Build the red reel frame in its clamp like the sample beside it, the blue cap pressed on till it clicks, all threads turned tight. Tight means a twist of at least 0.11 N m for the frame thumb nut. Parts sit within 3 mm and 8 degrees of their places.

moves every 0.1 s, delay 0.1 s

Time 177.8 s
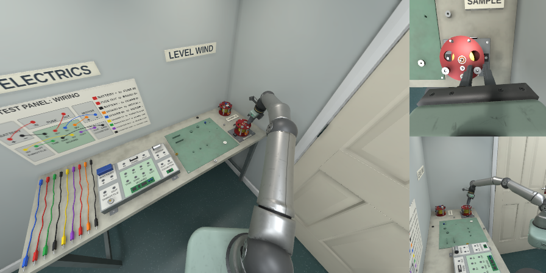C545 R585652443482596520574500567023e575580343 E502545

R499500499500481500500
R499501500500494500500
hold
R500500500500500500500
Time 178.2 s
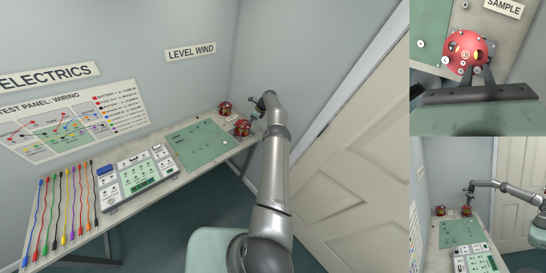C545 R585652442477596515556500583023e576591346 E502545

hold
R500500500500502500477
R500501501500514500500
R501500502500528500500
R501500502500539500500
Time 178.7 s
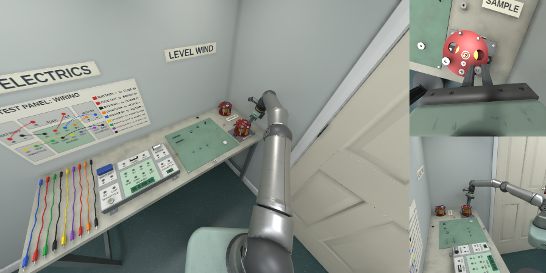C545 R585652442479596518567500574015e576584344 E502545

R502500502500547500500
R502500502500550500500
R502500501500550500500
R502500501500550500500
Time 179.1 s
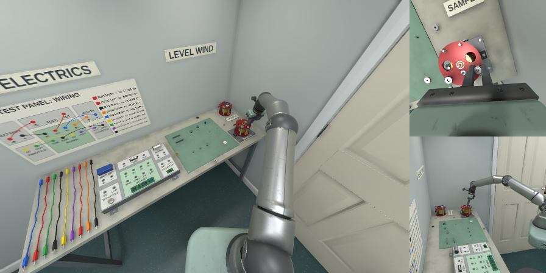C545 R586652443493596526597501523015e571573342 E502545

R502500501500550499500
R501500501500550499500
R501500501500550500500
R501500500501550500500
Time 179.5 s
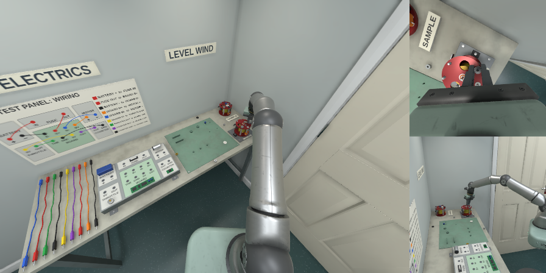C545 R586652442516596522581500441015e555574345 E502545

R501500500501548500500
R501500500500542500500
R500500501500534499500
R500500501501519499500
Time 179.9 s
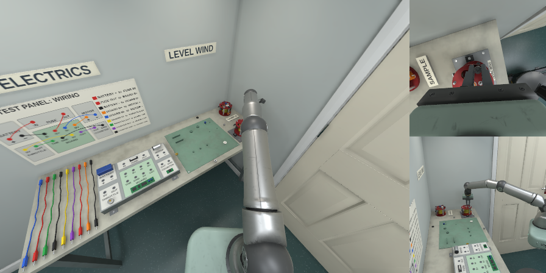C545 R587652442525596508532500405015e552584349 E502545

R500500502501504500510
R500500502500487500508
R500501502500472500500
R499499501501461500500
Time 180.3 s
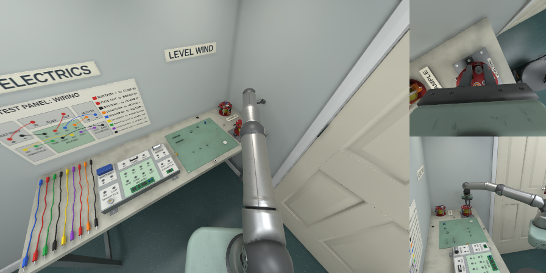C545 R587652442527596508529499404023e552584349 E502545

R499499500500454500500
R499500500500451500500
R499500501500450501500
R499500501500450500500
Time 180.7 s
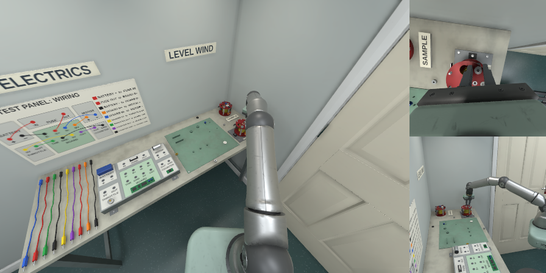C545 R586652442517596522578500438023e555573345 E502545

R499500501500450500500
R498500500500450500500
R499500500500450500500
R499500500500450500500
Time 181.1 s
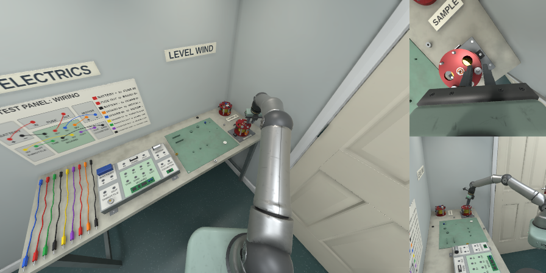C545 R586652443497596527600500509023e568571341 E502545

R500500499500451500500
R500500499500457500500
R500500499500466500500
R499501500500481500500
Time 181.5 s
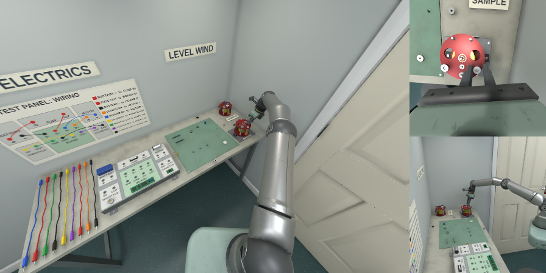C545 R586652443480596519569500572023e576584344 E502545

R499501500500496500477
R500500500500513500500
R502500502500528500500
R502500502500539500500
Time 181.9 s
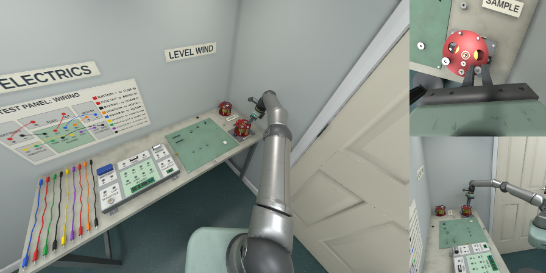C545 R585652442479596518567500575015e576584344 E502545

R502500502500547500500
R502500502500551499500
R502500502500551499500
R502500501501550500500
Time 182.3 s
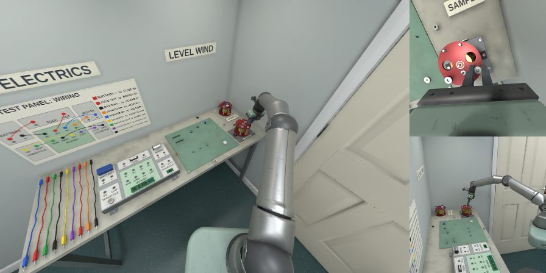C545 R586652443496596526599500514015e568572342 E502545

R502500501501550500500
R502500501501551500500
R501500501500551500500
R501500501500551500500
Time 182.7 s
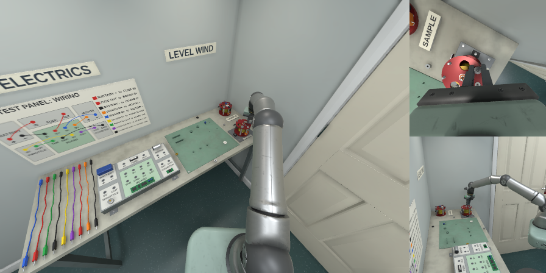C545 R586652442514596523587500450015e558572344 E502545

R501500501501549499500
R501500501501543499500
R500500501501534499500
R500500501501520500500
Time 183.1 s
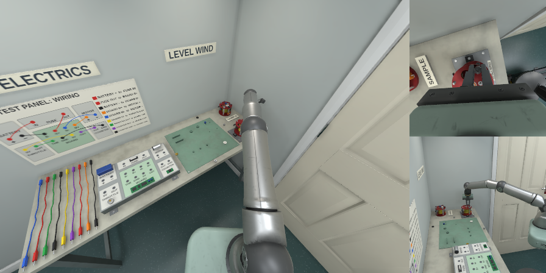C545 R587652442526596506527499404015e553590350 E502545

hold
hold
R499500502501501500500
R499500502501499500510
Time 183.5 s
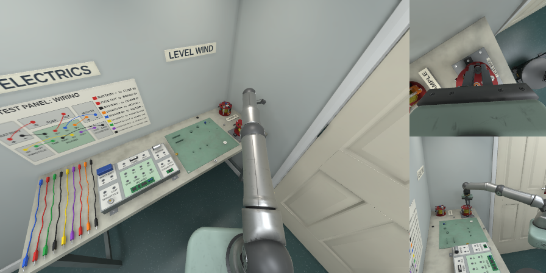C545 R587652442527596503516499401016e554592351 E502545

R499500502501486500508
R500500502501471500500
R500499501501459500500
R500500501500451500500
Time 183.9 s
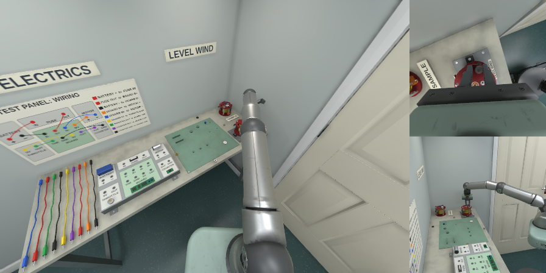C545 R587652443524596512545500411024e553579348 E502545

R500499500500448500500
R499499500500447500500
R499500501500446500500
R499500501500448500500
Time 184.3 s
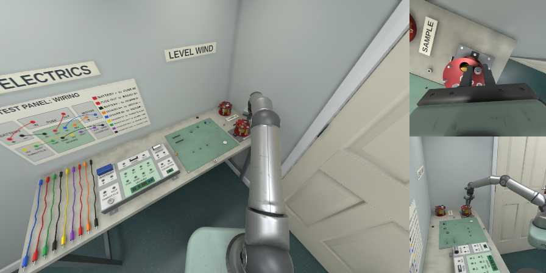C545 R586652443511596525592500460024e559571343 E502545

R499500500500455500500
R499500500500464500500
R500501500500479500500
R500500500500493500477
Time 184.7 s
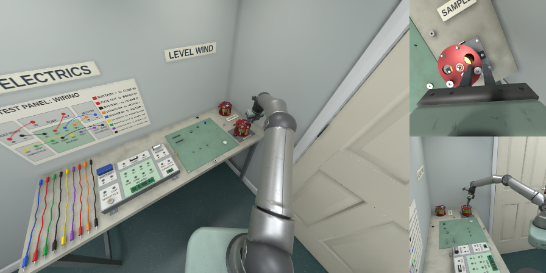C545 R586652443492596526595500530024e572574342 E502545

hold
hold
hold
R501500500500503500500
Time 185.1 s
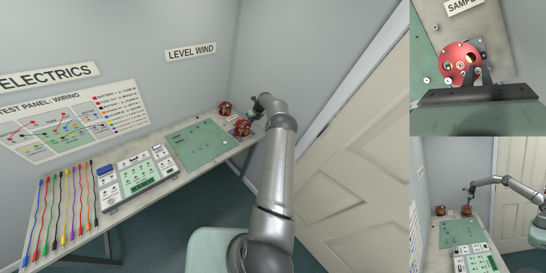C545 R585652443491596526595500533016e572574342 E502545

R501500500500515500500
R502500500500529500500
R502500500500541500500
R502500500500550500500
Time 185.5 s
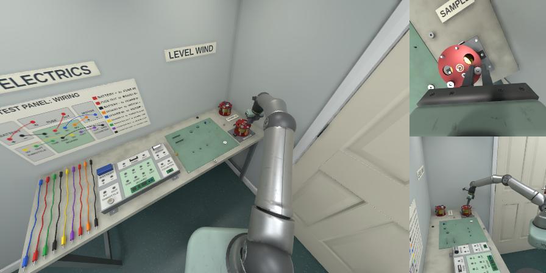C545 R586652443499596527600500503016e566571342 E502545

R501500500500554500500
R501500499500554500500
R501500499500554500500
R500500500500552501500
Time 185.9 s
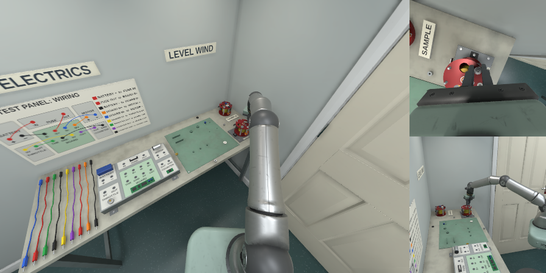C545 R587652442517596521578500438016e555573345 E502545

R500500500501546501500
R499501500501537500500
R498501501501521500500
R498501501501507501500
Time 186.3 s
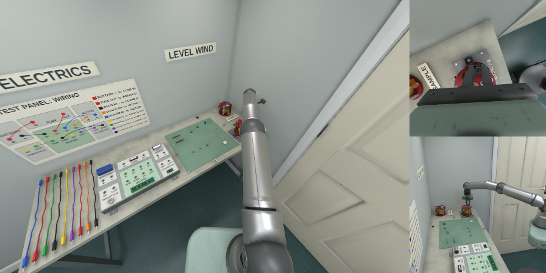C545 R587652442528596504517499402016e553591351 E502545

hold
hold
R499501502500499501510
R499501502500499501508
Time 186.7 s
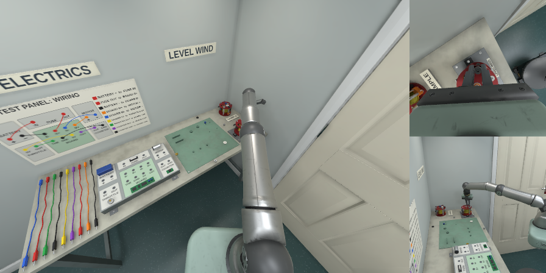C545 R587652442528596504514500401016e553591351 E502545

hold
hold
R500495500
R500488500
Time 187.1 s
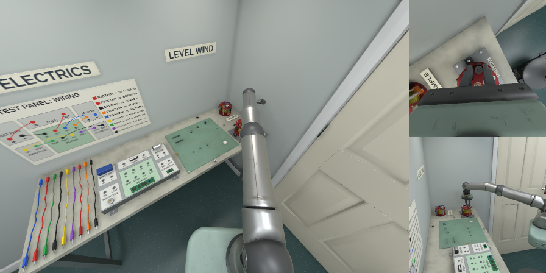C545 R587652442527596504515500401024e554592351 E502545

R494482503500494501500
R483482509501483502500
R474487514501473503500
R468494517502467503500
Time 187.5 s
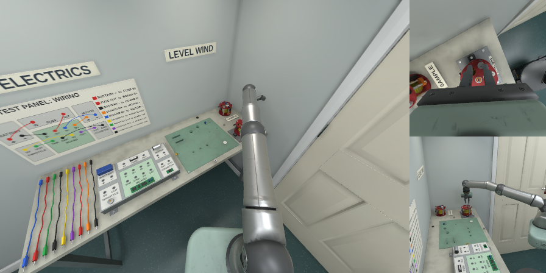C545 R582645445524597509532501405024e552587350 E502545

R467501519504465502506
R465503518505465500500
R465505518505465499500
R466508519506465498500
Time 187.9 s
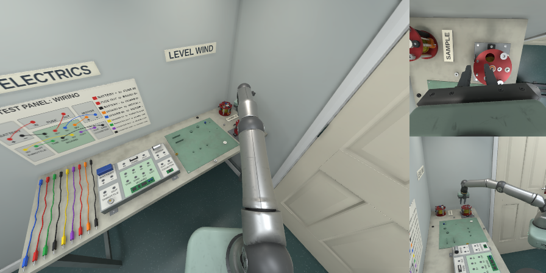C545 R569645452514596523571506430030e549582349 E502545

R466511519508465496500
R466514518509465495500
R468521516508468495500
R472529514508473494500
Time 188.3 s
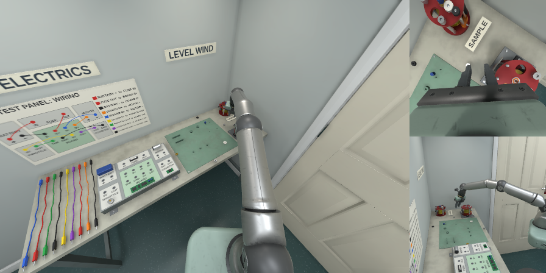C545 R554650460503592538597506477030e546580348 E502545

R479532510507480495500
R489530505504489497500
R497525502502496499500
R499518501
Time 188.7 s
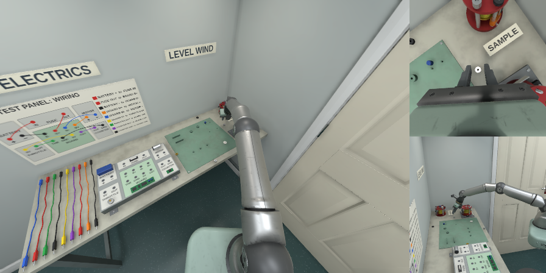C545 R544664464496588546600500508030e546587350 E502545

R500510500
R500504500
hold
hold
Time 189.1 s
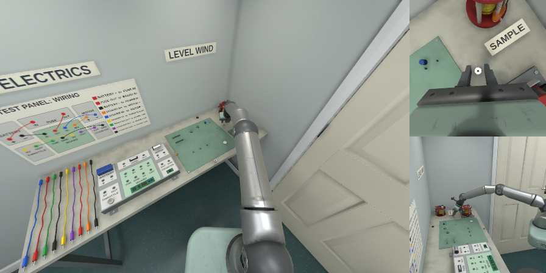C545 R544668464496588547600500508030e546588350 E502545

hold
R500507499
R500514499
R500516499
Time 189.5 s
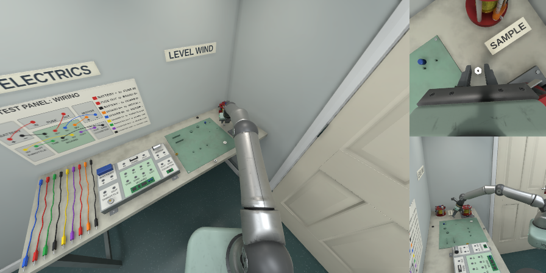C545 R544671464496588547600500508030e546590351 E502545

R501512499
R501506500
R500502500
hold
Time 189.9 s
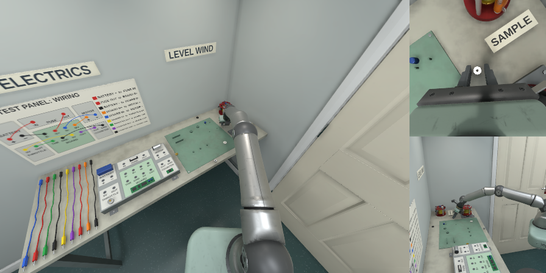C545 R544674464496588547600500508030e546591351 E502545

R500500500500499500470
R500500500
hold
hold
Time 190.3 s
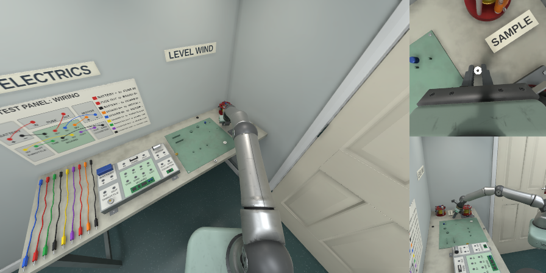C545 R544674464496588547600500509016e546591351 E502545

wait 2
R500491500
R501481499
R507471495499494500500
R514465490498486500500
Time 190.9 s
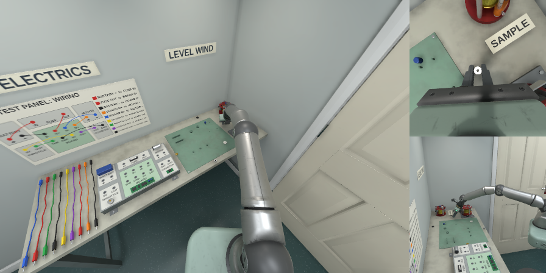C545 R544670463496588547600500509016e546588350 E502545

R521462484498478500500
R525462480498473500500
R527465479499472500500
R526469479500472501500
